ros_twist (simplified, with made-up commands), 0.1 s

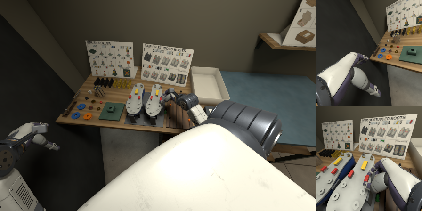R 433 -345 129, 50 45 -74, 68 -73 2, 11, tips 15 28 124, 15 63 126, 6 45 62, -10 43 56, -22 41 51. L 496 198 253, 18 -9 -98, -98 -8 -18, 96, tips 15 12 123, 21 -106 124, 4 -106 125, -13 -107 122, -28 -104 102. Base. Head -40 54. Camera 106 -46 672, 45 -37 -81, -64 -77 0

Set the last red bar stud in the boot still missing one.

right_twist: {linear: {x: 0.002, y: 0.004, z: -0.001}, angular: {x: 0.00, y: 0.00, z: 0.00}}
right_gripper: {position: 0.000}
right_thumb: {thumb_x: 0.000, thumb_y: 0.000, thumb_z: 0.000}
right_index: {index_x: 0.000, index_y: 0.000, index_z: 0.000}
right_middle: {middle_x: 0.000, middle_y: 0.000, middle_z: 0.000}
right_ring: {ring_x: 0.000, ring_y: 0.000, ring_z: 0.000}
right_little: {little_x: 0.000, little_y: 0.000, little_z: 0.000}
left_twist: {linear: {x: 0.000, y: 0.000, z: 0.000}, angular: {x: 0.00, y: 0.00, z: 0.00}}
left_gripper: {position: 0.096}
left_thumb: {thumb_x: 0.000, thumb_y: 0.000, thumb_z: 0.000}
left_index: {index_x: 0.000, index_y: 0.000, index_z: 0.000}
left_middle: {middle_x: 0.000, middle_y: 0.000, middle_z: 0.000}
left_ring: {ring_x: 0.000, ring_y: 0.000, ring_z: 0.000}
left_little: {little_x: 0.000, little_y: 0.000, little_z: 0.000}
cmd_vel: {linear: {x: 0.000, y: 0.000}, angular: {z: 0.00}}
head: {pan: 0.00, tilt: 0.00}
